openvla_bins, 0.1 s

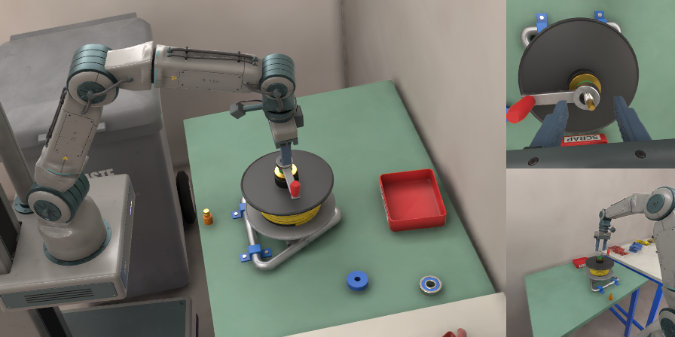R 65 -42 1707, 8 61 79, -19 -77 61, 52. Camera 1379, -12 -73 -68

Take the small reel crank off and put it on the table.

129 133 131 132 125 127 121
